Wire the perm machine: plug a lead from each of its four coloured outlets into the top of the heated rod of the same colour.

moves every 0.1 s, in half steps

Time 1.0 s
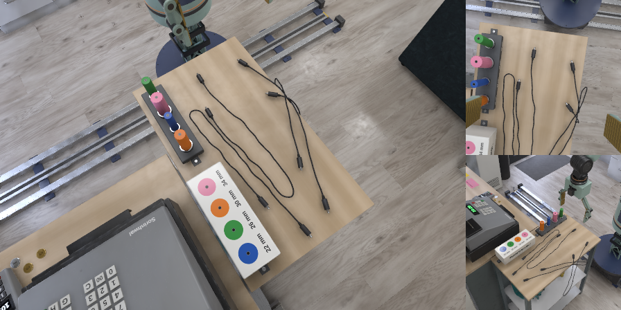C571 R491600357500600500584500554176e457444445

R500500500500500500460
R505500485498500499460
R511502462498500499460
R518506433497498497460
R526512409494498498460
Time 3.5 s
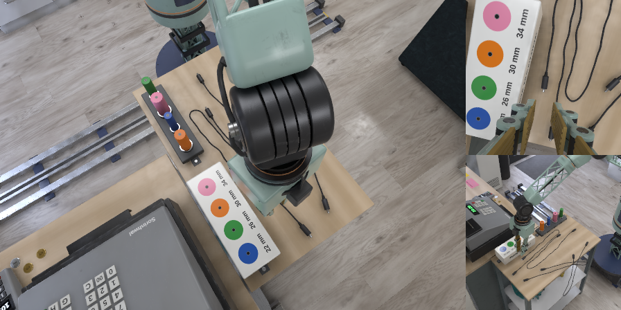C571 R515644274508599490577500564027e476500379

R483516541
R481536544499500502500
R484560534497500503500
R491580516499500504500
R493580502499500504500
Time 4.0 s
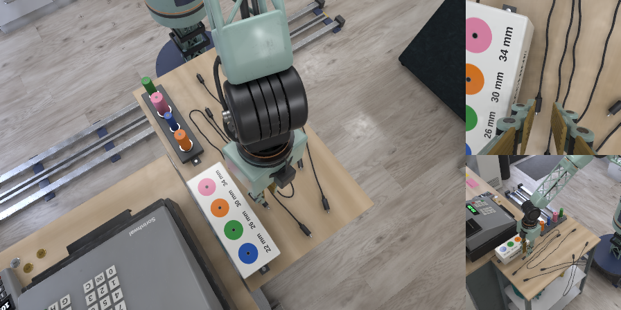C571 R511655282507599488577502564027e476498380

R495568493499500504500
R498554493
R500536494
R500522497
R500510500
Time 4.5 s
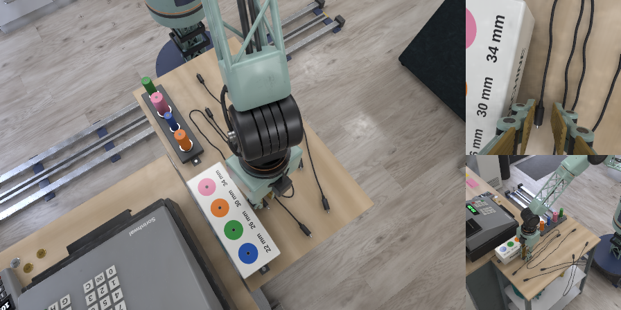C571 R511667280505599488577504564027e478506375

hold
hold
R500504500499500502473
hold
hold
hold
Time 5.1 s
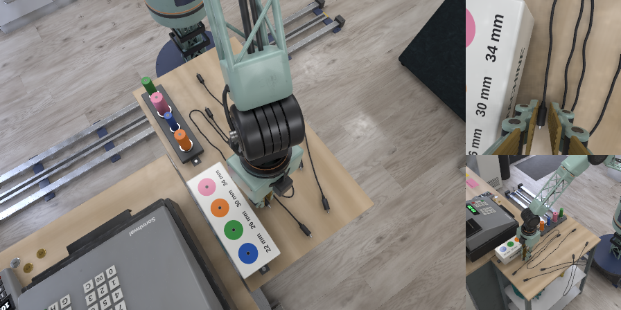C571 R511668280505599488577504564013e478506375

R498502499
hold
hold
hold
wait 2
R499478502499500502500
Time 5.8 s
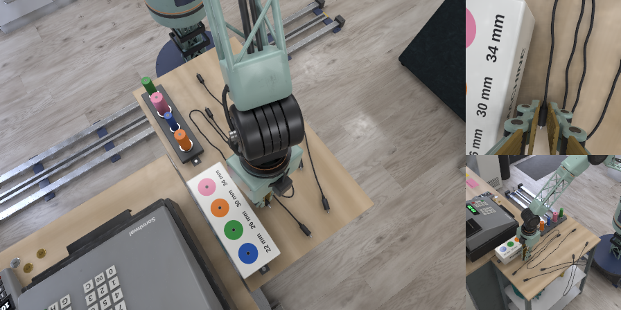C571 R511668280505599487577505564012e478506375

R496454507497496503500
R490424521498490511500
R481414534500484521500
R471414552504480532500
R462420562506478539500
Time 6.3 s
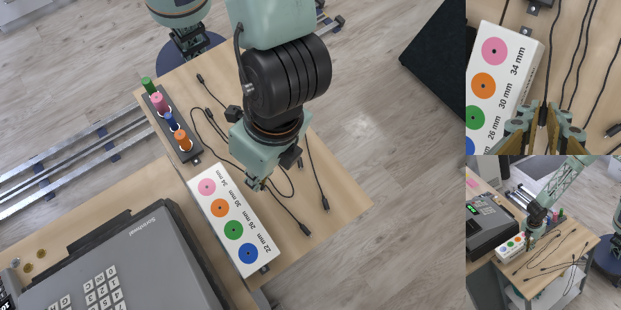C571 R507650287495599485569514571012e479493385

R456434570508476546500
R453444573508476549500
R453456573508476552500
R453464573508478555500
R453474570508478555500
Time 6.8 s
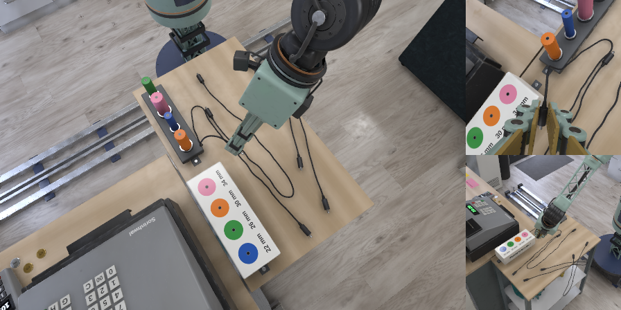C571 R495637305461591484542532585012e487483398

R453478567508478555500
R453482567508476555500
R453486565507476556500
R451490563506476555500
R451492563507476553500
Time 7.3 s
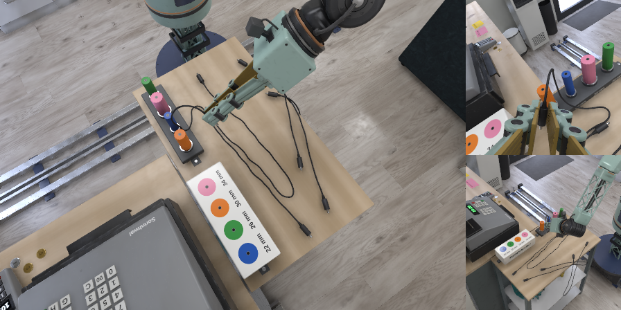C571 R481632324428564474501539592012e500484405

R449494562508474555500
R445498561510474553500
R442502558511474552500
R438502560512474550500
R433506556514474549500
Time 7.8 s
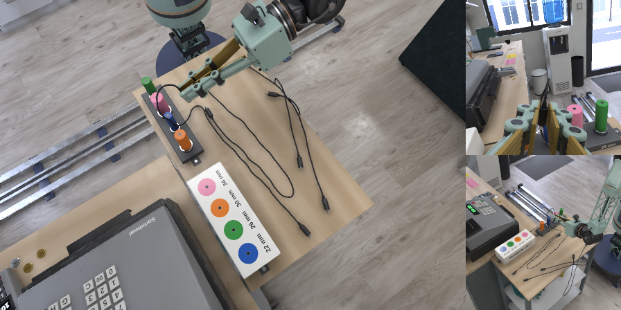C571 R466632339416533457463523590012e512491406

R427510551513474546500
R421516540515478541500
R424518527513484534500
R437518509509494523500
R453516497505500512500
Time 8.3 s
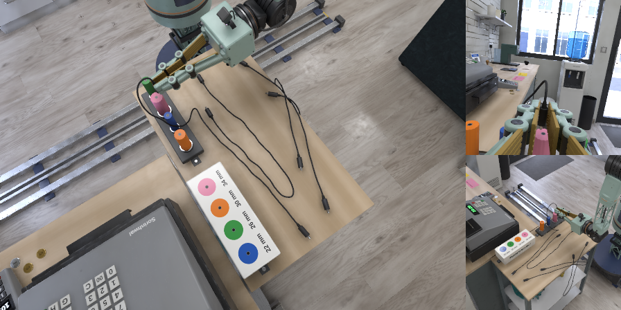C571 R448636346417514445445501583012e516505396

R475510495
hold
R500500500500500500500
hold
hold
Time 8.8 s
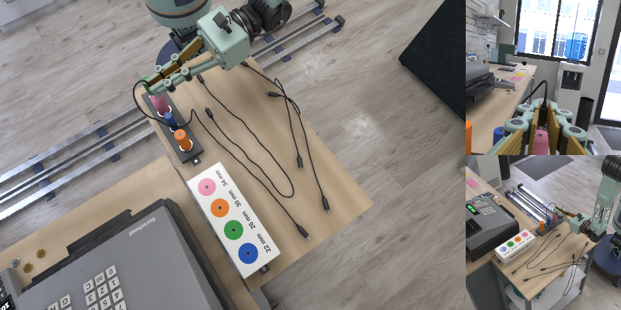C571 R446637345417513446446500584012e515507393

hold
hold
hold
hold
hold
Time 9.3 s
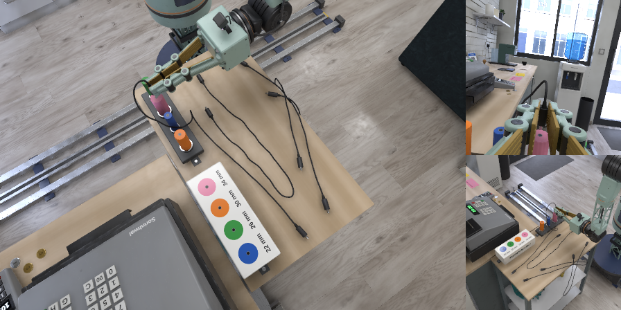C571 R446636345417513446446500584012e515507393

hold
hold
hold
hold
hold
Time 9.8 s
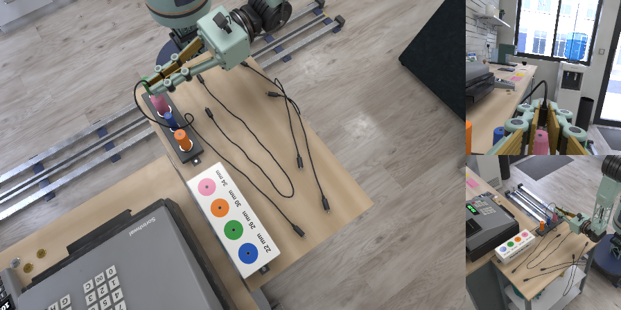C571 R446636345417513446446500584012e515507393

hold
R500506500
R500514500
R500520500
R500520500
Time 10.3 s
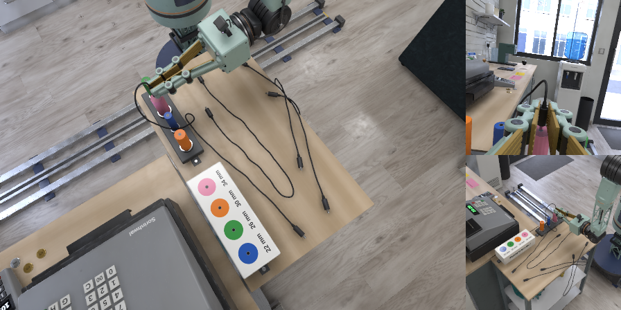C571 R446639345417513446446500584012e515510392

R500518500
R500518500
R500518500
R500518500
hold
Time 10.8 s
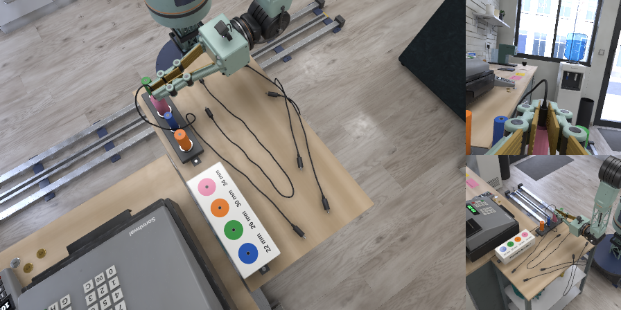C571 R446642345417511446446500584012e517514390

hold
R500506500
R500502500503500497514
hold
R500502500501500498500
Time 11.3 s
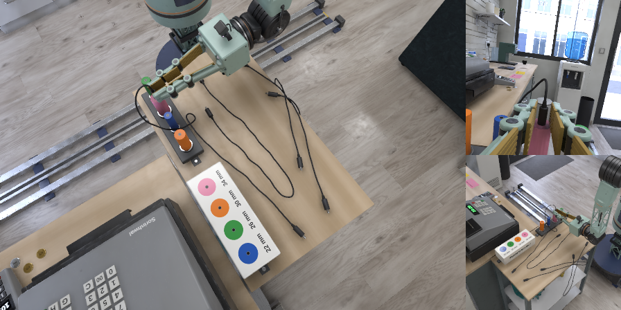C571 R446642345417513446446500584027e517513390

hold
hold
hold
R522498508502496501500
R546494513502492501500
R577490505497496495500
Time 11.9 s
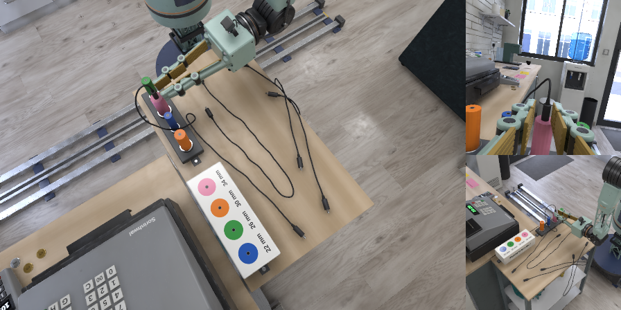C571 R452641347419513443443500582027e520513393

R591492486489504485500
R601492465484516476500
R601494450480524467500
R592494439482528463500
R583494434481528460500
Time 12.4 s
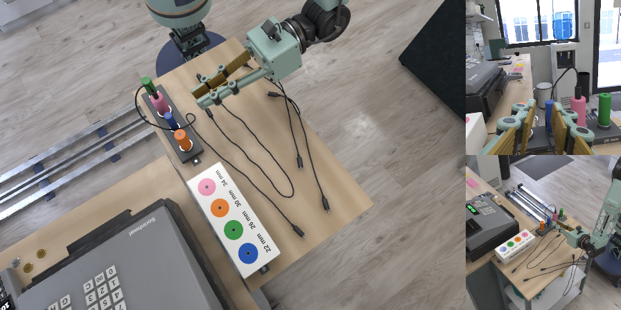C571 R475640338414523454459521588027e525507402

R575494430483528459500
R573494431485528456500
R568496429487528454500
R564494428488528453500
R561496426489526451500
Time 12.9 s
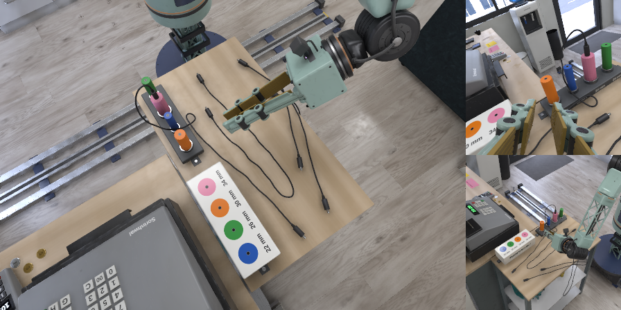C571 R496638319419554476501542591027e518503399

R559496424489526451500
R558496423490526450500
R558498420493526449500
R556500419492524448500
R556504416492522448500
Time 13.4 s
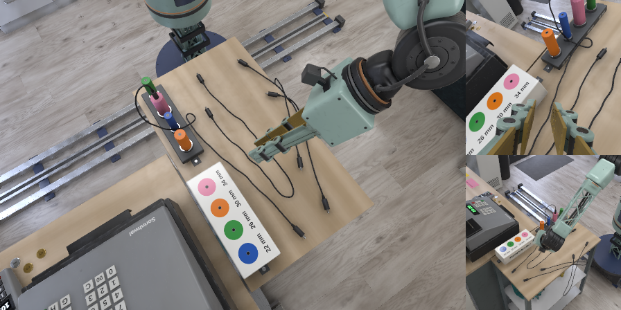C571 R511638300443582490541538583027e507502392

R556504413492522448500
R556504411493520447500
R555508408493520449500
R558512405493518449500
R559518400492518451500
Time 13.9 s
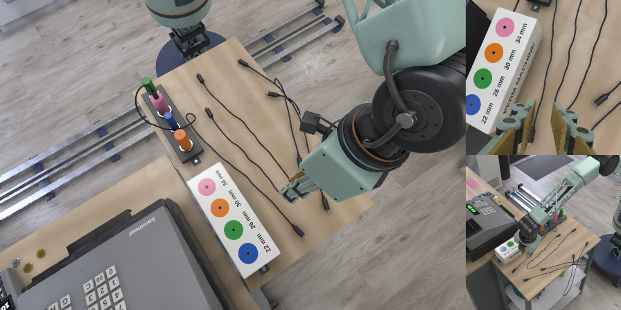C571 R527639278479598495567518572027e497509381

R553520401491516452500
R549524405490514457500
R539530418490512465500
R524532439492508475500
R511530457493506484500
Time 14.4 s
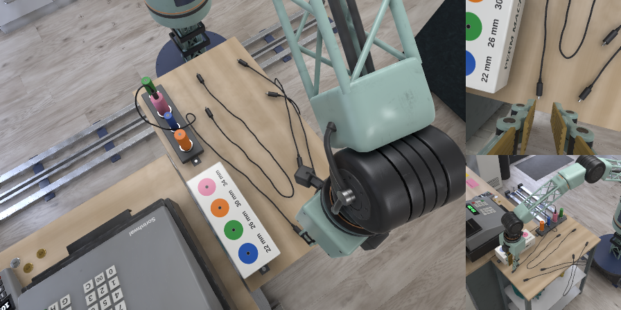C571 R537645259504600492577502563027e490524369

R501520477
hold
R496500499498500496500
hold
R498502499498500499500
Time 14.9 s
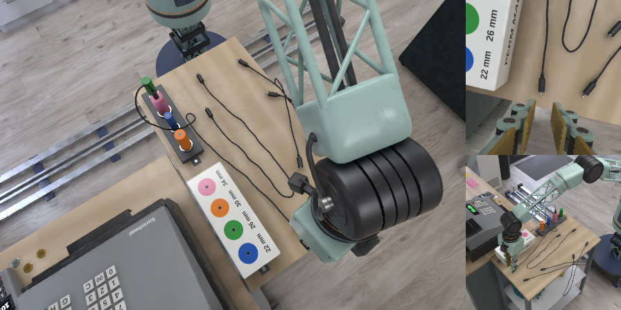C571 R537648256508599490578500562027e489525368

hold
hold
R487520510500496500500
R475542520500494500500
R471564522500492500500
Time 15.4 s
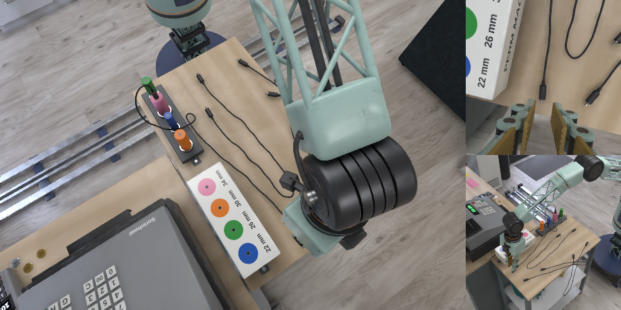C571 R534653258508599490577500564027e487523368

R476570519500490500500
R484568513500492500500
R491554508500496500500
R496534502
R500520500
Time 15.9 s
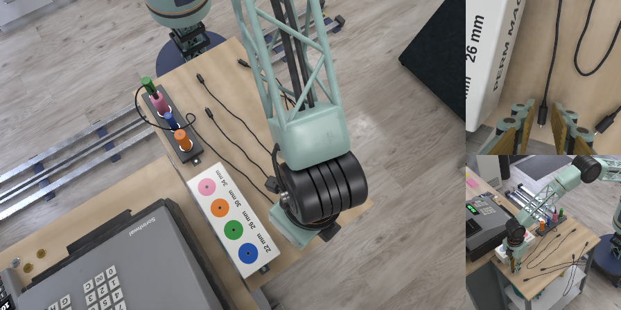C571 R531667261509599490573500568027e486526366

R500508500
R500504500
R500504500500500500473
hold
hold
hold
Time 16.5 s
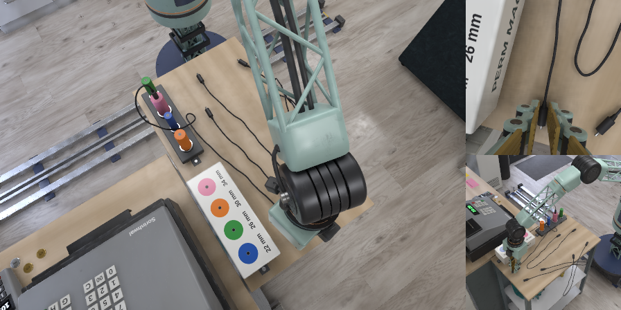C571 R531668261509599490573500568013e486527366

hold
hold
hold
hold
R499478502499496504500
R496456505498492509500
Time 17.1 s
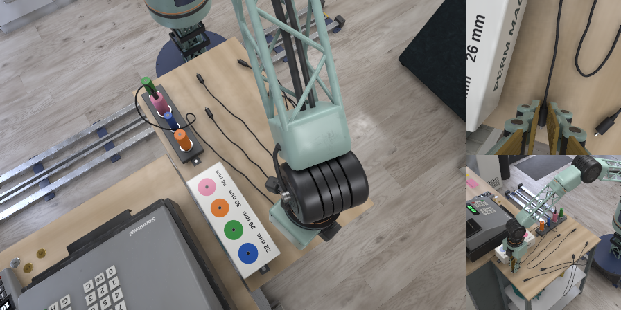C571 R531666261508599490572502569012e486526366

R492432512497482519500
R487428518495474530500
R479432527496470541500
R471436533497470547500
R467446538500470550500
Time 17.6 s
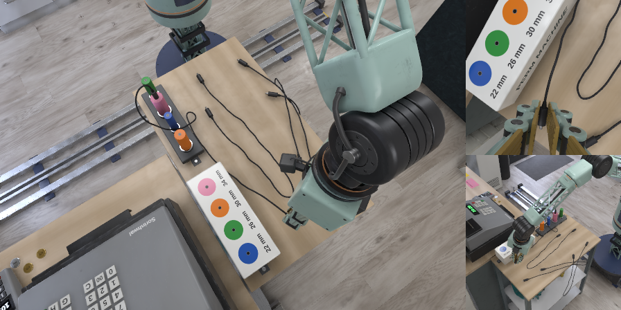C571 R526648267484597484550522584012e493515375

R465454538500470552500
R463464537501472554500
R462472536501472554500
R459478536503474555500
R459482536503474555500
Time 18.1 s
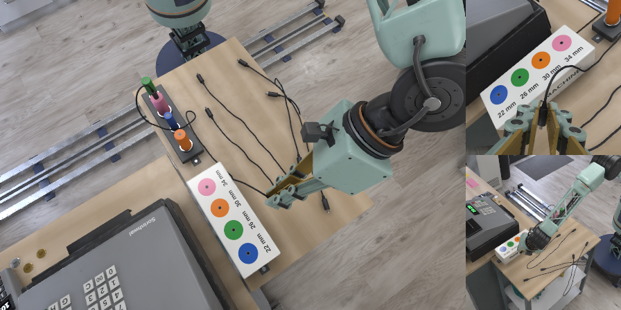C571 R515640276450583476514535592012e504511384

R457486535503476558500
R454488535503476558500
R454494532504476556500
R450498531506476555500
R447502528506476555500
